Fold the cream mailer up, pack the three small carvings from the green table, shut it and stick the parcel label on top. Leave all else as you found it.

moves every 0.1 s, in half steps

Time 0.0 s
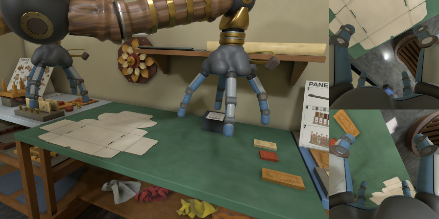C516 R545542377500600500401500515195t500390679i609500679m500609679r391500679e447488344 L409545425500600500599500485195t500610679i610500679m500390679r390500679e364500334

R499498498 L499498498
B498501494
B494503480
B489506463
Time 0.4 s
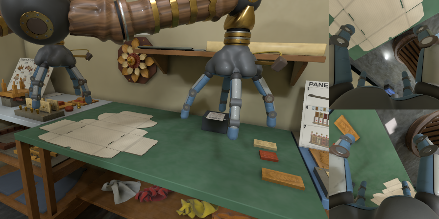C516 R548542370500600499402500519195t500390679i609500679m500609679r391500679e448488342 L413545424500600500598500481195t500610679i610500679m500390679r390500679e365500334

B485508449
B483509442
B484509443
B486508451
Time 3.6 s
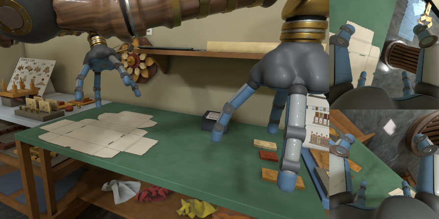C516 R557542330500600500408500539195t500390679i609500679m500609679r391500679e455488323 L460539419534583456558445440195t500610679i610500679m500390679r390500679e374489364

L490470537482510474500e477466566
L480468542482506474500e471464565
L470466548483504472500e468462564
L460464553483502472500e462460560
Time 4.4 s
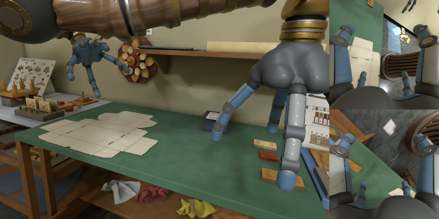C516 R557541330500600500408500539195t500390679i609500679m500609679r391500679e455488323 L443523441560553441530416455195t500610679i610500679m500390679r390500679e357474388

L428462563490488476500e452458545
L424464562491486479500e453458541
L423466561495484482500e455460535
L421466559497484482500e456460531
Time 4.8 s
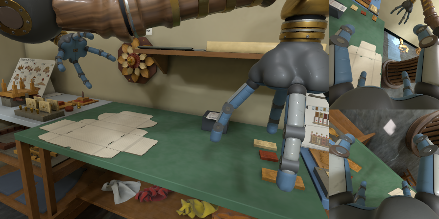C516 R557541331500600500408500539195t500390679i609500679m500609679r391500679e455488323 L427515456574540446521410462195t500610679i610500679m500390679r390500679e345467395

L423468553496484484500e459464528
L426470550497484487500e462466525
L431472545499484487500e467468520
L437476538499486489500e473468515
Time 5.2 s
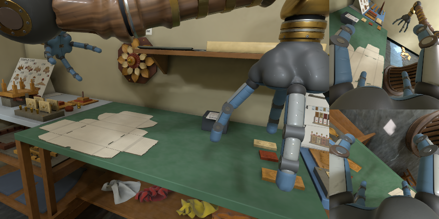C516 R557541331500600500408500539195t500390679i609500679m500609679r391500679e455488323 L411509467584530455515407466195t500610679i610500679m500390679r390500679e335461399

L446478530500488492500e479474515
L454480524502490492500e484478512
L464486517502492494500e489478509
L477490508499494498500
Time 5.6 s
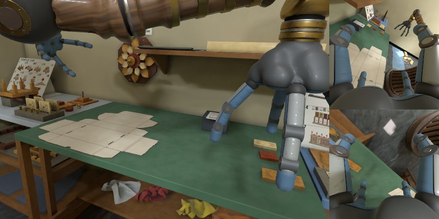C516 R557541331500600500408500539195t500390679i609500679m500609679r391500679e455488323 L401506473588526461513407466195t500610679i610500679m500390679r390500679e329457400

L489492503
L496494499500498500500
hold
L502498494
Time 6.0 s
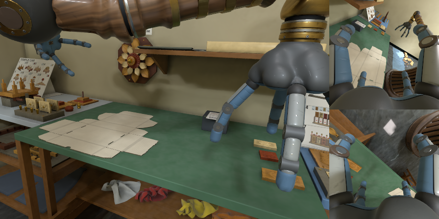C516 R557541330500600500408500539195t500390679i609500679m500609679r391500679e455488323 L400505474589526462513407467195t500610679i610500679m500390679r390500679e328457400

hold
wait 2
L502496492
L503494490
L503494490
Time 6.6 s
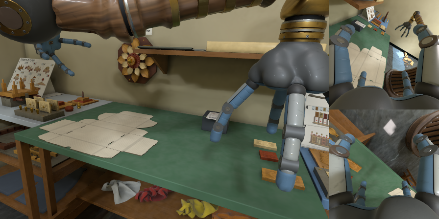C516 R557541331500600500408500539195t500390679i609500679m500609679r391500679e455488323 L401505473589526462513407467195t500610679i610500679m500390679r390500679e327458399

hold
hold
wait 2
R504498499500502500500
R508494500501504498500e508500500
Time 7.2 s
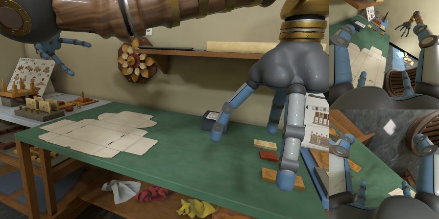C516 R557541331500600500408500540195t500390679i609500679m500609679r391500679e455488323 L401505473589526462513407467195t500610679i610500679m500390679r390500679e327458399

R513492504503506497500e511504497
R517490505503510497500e514504496
R523486508503512497500e518504495
R526484511504514495500e521504493
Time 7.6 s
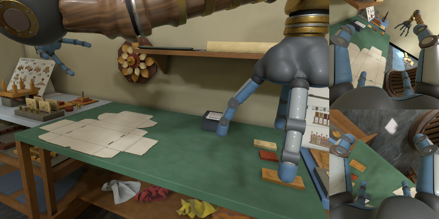C516 R561539333503600501411502546195t500390679i609500679m500609679r391500679e458488322 L401505473589526462513407467195t500610679i610500679m500390679r390500679e327458399

R528482512504518495500e523506492
R529480514504520495500e526506489
R532480513504522493500e527508487
R531478515506524493500e527508485
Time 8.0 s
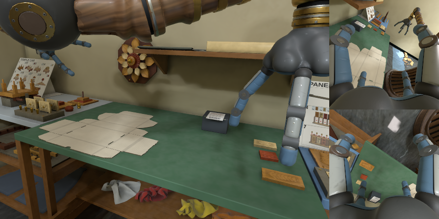C516 R568535336507600502419504559195t500390679i609500679m500609679r391500679e463490319 L401505473589526462513407467195t500610679i610500679m500390679r390500679e327458399

R529478516505524495500e530510481
R527480516505526495500e531510480
R527484516505528495500e527510477
R522486517507528496500e528510475
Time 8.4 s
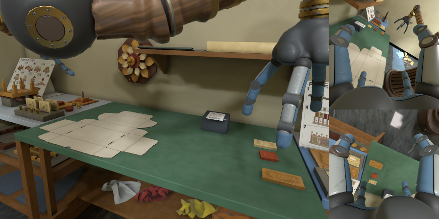C516 R574530341511599504433505574195t500390679i609500679m500609679r391500679e469492315 L401505473589526462513407467195t500610679i610500679m500390679r390500679e327458399

R516490517507528496500e527510472
R511492520505528497500e525510470
R504496524504526499500e525510472
R496500528506522502500e522510473
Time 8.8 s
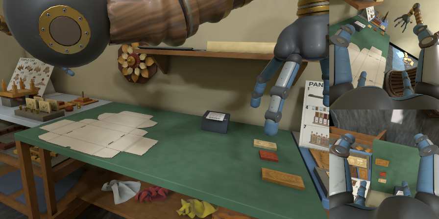C516 R576528345514599504448504586195t500390679i609500679m500609679r391500679e475495308 L401505473589526462513407467195t500610679i610500679m500390679r390500679e327458399

R491502533504516501500e519508476
R485504539504512501500e516504482
R479508546e513502485
R471508550501500502500e513502489
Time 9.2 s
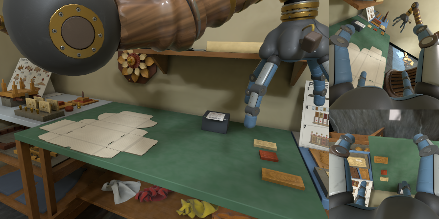C516 R573530355513599505459501591195t500390679i609500679m500609679r391500679e478496303 L401505473589526462513407467195t500610679i610500679m500390679r390500679e327458399

R467508551499496502500e512502493
R465508550499494502500e511500497
R464510548499492502500e509498498
R460512545499492504500e509498498
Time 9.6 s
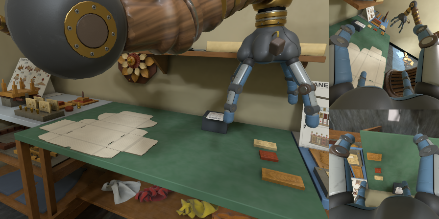C516 R565532367512599504456502590195t500390679i609500679m500609679r391500679e480497301 L401505473589526462513407467195t500610679i610500679m500390679r390500679e327458399

R458516540499492504500e509500498
R457516534499492504500e507500496
R459516528497494503500e507500498
R462516525497494503500e506498500
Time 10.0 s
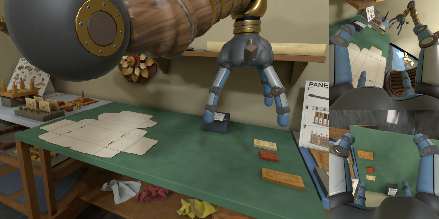C516 R555536375510600502451503587195t500390679i609500679m500609679r391500679e481497300 L401505473589526462513407467195t500610679i610500679m500390679r390500679e327458399

R462518523497494503500e506500500
R464516517497496503500e506500500
R467516514497496503500e504500499
R472514511e504498499
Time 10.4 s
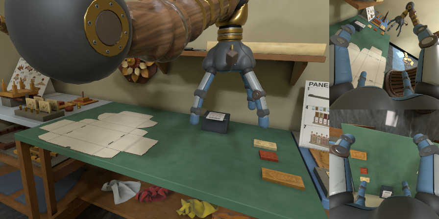C516 R547540379508600499448505585195t500390679i609500679m500609679r391500679e482497298 L401505473589526462513407467195t500610679i610500679m500390679r390500679e327458399

R475512508499496502500e504498501
R480510505498496501500e505498504
R482508503e505498504
R487506503499500502500
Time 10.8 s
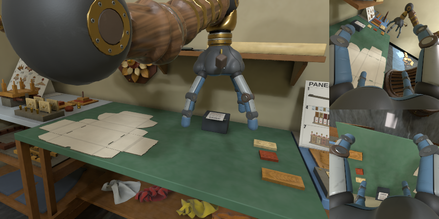C516 R542542381507600497446506584195t500390679i609500679m500609679r391500679e482498297 L401505473589526462513407467195t500610679i610500679m500390679r390500679e327458399

R494504500
hold
hold
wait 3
R502498494
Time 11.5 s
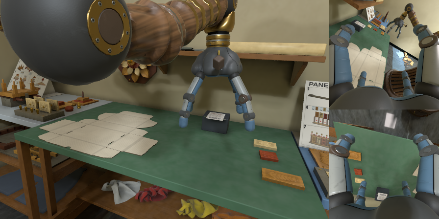C516 R541543381507600497446506584195t500390679i609500679m500609679r391500679e482498297 L401505473589526462513407467195t500610679i610500679m500390679r390500679e327458399

hold
hold
hold
R498498499500498500500
R496496507
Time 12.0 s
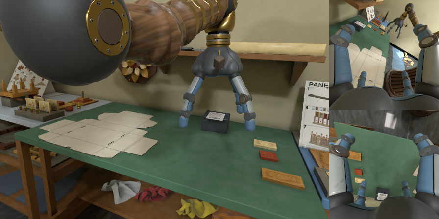C516 R541542381507600497446506584195t500390679i609500679m500609679r391500679e482498297 L401505473589526462513407467195t500610679i610500679m500390679r390500679e327458399

R490494520504498501500
R482490534506498502500
R472484548508498500500e512490522
R461478564510498501500e516488525
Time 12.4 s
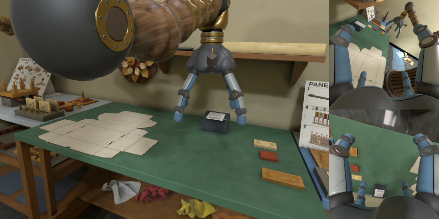C516 R538541387506600500445503583195t500390679i609500679m500609679r391500679e483497300 L401505473589526462513407467195t500610679i610500679m500390679r390500679e327458399

R453476572510496503500e514486533
R441472583512494503500e514484539
R431468591513494504500e514482539
R422466592513494506500e515478542
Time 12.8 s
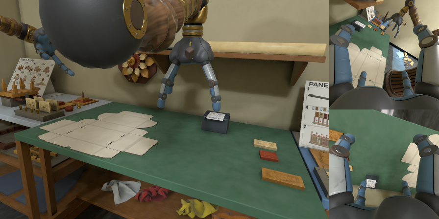C516 R524535408504600509442495581195t500390679i609500679m500609679r391500679e485494307 L401505473589526462513407467195t500610679i610500679m500390679r390500679e327458399

R411462594513494506500e514476546
R402460591515494506500e516474548
R393460586512494508500e516470548
R386462582512494510500e515466552
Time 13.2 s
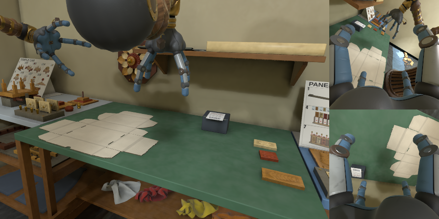C516 R502527428500599517439486578195t500390679i609500679m500609679r391500679e488488317 L401505473589526462513407467195t500610679i610500679m500390679r390500679e327458399

R380466572509494511500e515464552
R376468563507496510500e515464552
R376472550504496509500e515462552
R377480538502498509500e515460552
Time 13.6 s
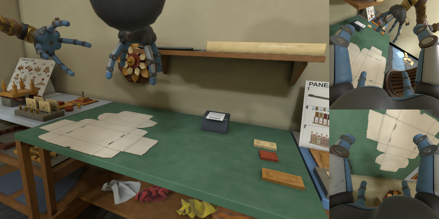C516 R475520443494598521438480576195t500390679i609500679m500609679r391500679e490481328 L401505473589526462513407467195t500610679i610500679m500390679r390500679e327458399

R384486528500500508500e513458549
R391494517497500510500e511456549
R400500507496502507500e512454547
R413506498495504505500e510454544
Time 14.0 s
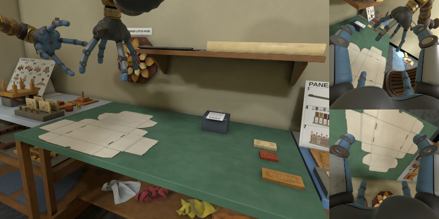C516 R450519447490598519439479577195t500390679i609500679m500609679r391500679e493472337 L401505473589526462513407467195t500610679i610500679m500390679r390500679e327458399

R426512492493506504500e508454544
R437518487491508504500e507454541
R450520484489508501500e506454539
R462522481490510499500e506456537
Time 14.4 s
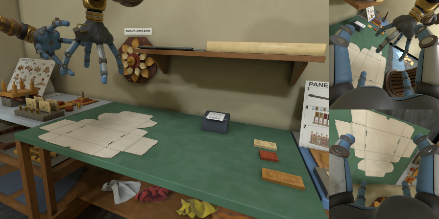C516 R436523445490599512444484581195t500390679i609500679m500609679r391500679e494463345 L401505473589526462513407467195t500610679i610500679m500390679r390500679e327458399

R474522480490512499500e505458535
R483522481490512497500e502460532
R493522481490512497500e500462529
R499522483491514495500e499466525
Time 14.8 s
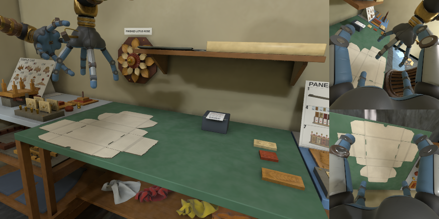C516 R431529441494600506452492587195t500390679i609500679m500609679r391500679e496455351 L401505473589526462513407467195t500610679i610500679m500390679r390500679e327458398

R504518485493512496500e498470522
R506514487495510496500e497472520
R508512488495510496500e497474518
R507510490495510496500e494480515
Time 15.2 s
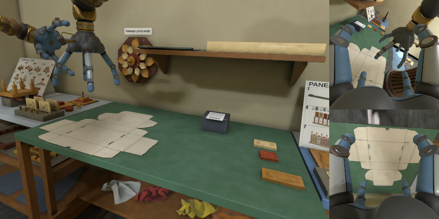C516 R432533439498600502459497591195t500390679i609500679m500609679r391500679e497449355 L401505473589526462513407467195t500610679i610500679m500390679r390500679e327458398

R508508492497508497500e492486512
R506504493e493490509
Re494494507
R502498494500500500500
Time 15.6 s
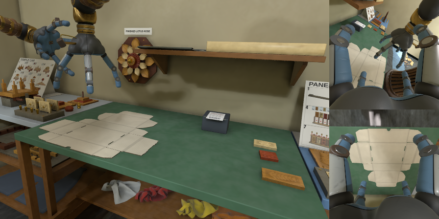C516 R434535438500600500463500593195t500390679i609500679m500609679r391500679e497447356 L401505473589526462513407467195t500610679i610500679m500390679r390500679e327458398

hold
hold
Lt500503499
Lt500520489
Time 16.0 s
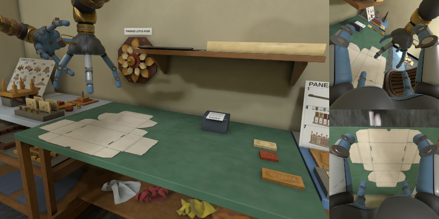C516 R434534438500600500463500593195t500390679i609500679m500609679r391500679e498447356 L401505473589526462513407467195t500612678i610500679m500390679r390500679e327459398

hold
Lt500514491
hold
hold
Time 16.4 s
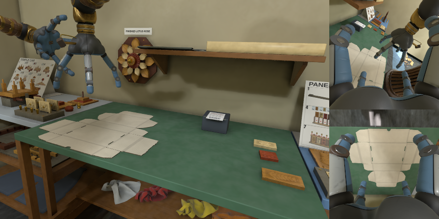C516 R434534438500600500463500593195t500390679i609500679m500609679r391500679e497447356 L401505473589526462513407467195t500630667i610500679m500390679r390500679e327458398

hold
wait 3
Li495500501r506500501
Li483500505r517500505
Li483500505r517500505
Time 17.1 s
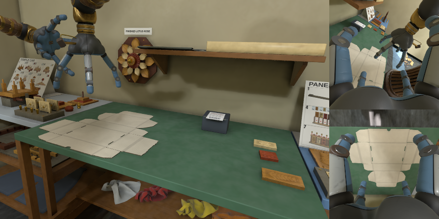C516 R434534438500600500463500593195t500390679i609500679m500609679r391500679e497447356 L401505473589526462513407467195t500631667i600500682m500390679r401500682e327458398

Li483500504r517500504
Li483500503r517500503
Li483500502r517500502
Li483500501r517500501
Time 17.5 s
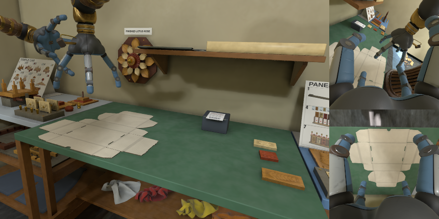C516 R434534438500600500463500593195t500390679i609500679m500609679r391500679e497447356 L401505473589526462513407467195t500630667i579500686m500390679r422500686e327458398

Li484500501r517500500
Li486500501r515500500
Lt500501500i488500501r512500499
Li488500500r509500498
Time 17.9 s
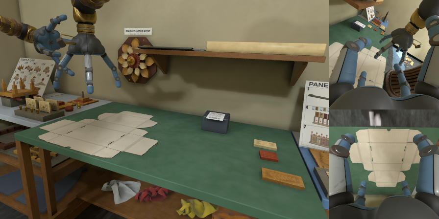C516 R434534438500600500463500593195t500390679i609500679m500609679r391500679e497447356 L401505473589526462513407467195t500631667i563500687m500390679r438500685e327458398

Lt500502499i488500500r506500498
Lt500503499i488500500r505500498
R501504498e490504506 L501504496t500503499i488500499r505500498e513492514
R501516498e490516506 L501514496t500502499i488500499r505500498e513504514
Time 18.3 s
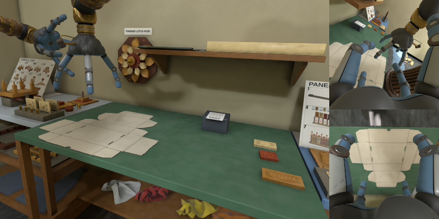C516 R434536438500600500463500593195t500390679i609500679m500609679r391500679e497448356 L401506473589526462513407467195t500635666i547500686m500390679r446500682e327459399

R501528496e491528504 L502526494t500502499i488500498r505500497e513518512
R503538497e491536504 L502536494i488500498r505500497e515524513
R503548497e489540503 L502546494i488500498r504500498e521526514
R501544496e489540503 L501542496i489500498e519526514
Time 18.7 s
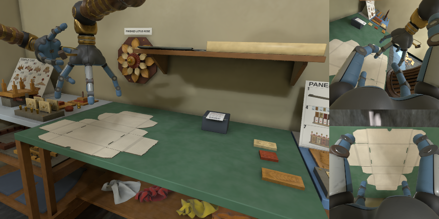C516 R434545438500600500463500593195t500390679i609500679m500609679r391500679e497455356 L401515473589526462513407467195t500636665i532500684m500390679r452500679e328465399

R501538496e491538504 L502536494t500501500i489500498e513528512
R501532496e493536504 L500530494i488500497e509528511
R501534496e493536504 L500534494t500501499i488500496e511528511
R501534498e492536506 L502534494i491500497e513528512
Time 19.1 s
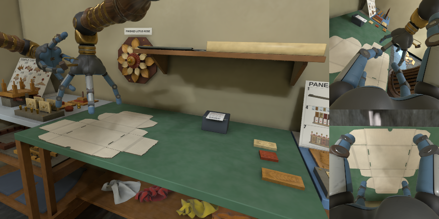C516 R434553438500600500463500593195t500390679i609500679m500609679r391500679e497464355 L401524473589526462513407467195t500637664i518500680m500390679r452500679e328474399

R501538498e490538506 L502536494e513528512
R501536498e493536504 L501534496e511528511
R501536496e493538504 L501534496e511530511
R501536496e493540504 L502534494e511530511
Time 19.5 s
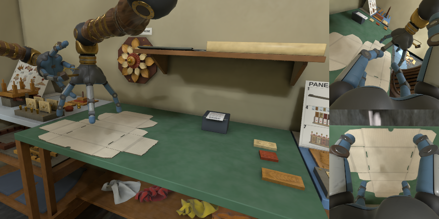C516 R434561438500600500463500593195t500390679i609500679m500609679r391500679e497472356 L401531473589526462513407467195t500638664i515500679m500390679r452500679e328482399

R501538496e493538504 L502536494e512530510
R501538496e493538504 L502536494e513530512
R501536498e493538504 L502534494e511530511
R501534498e493538504 L501534496e511530511
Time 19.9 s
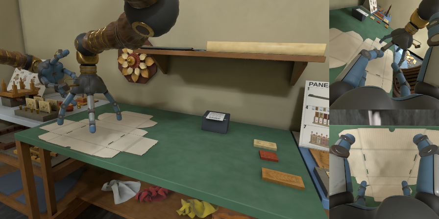C516 R434570438500600500463500593195t500390679i609500679m500609679r391500679e497481356 L401541473589526462513407467195t500638664i515500679m500390679r452500679e328491399

R501536496e493538504 L499536496e511530511
R501534496e493536504 L502532494e510530509
R501524496e496532505 L502522494e504530507
R501510498e496518505 L501510496e506516508
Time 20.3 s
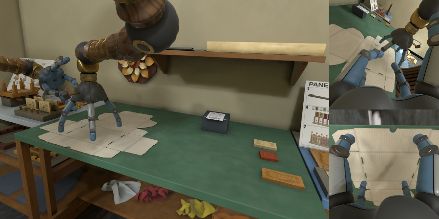C516 R434577438500600500463500593195t500390679i609500679m500609679r391500679e497489356 L401547473589526462513407467195t500638664i515500679m500390679r453500679e327499399

hold
hold
R501500496
L502498494
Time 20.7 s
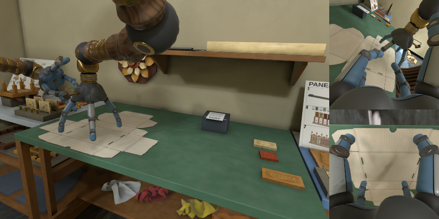C516 R434577438500600500463500593195t500390679i609500679m500609679r391500679e497490356 L401547473589526462513407467195t500638664i515500679m500390679r453500679e327501399

hold
R494506500
R482518505
R472528511
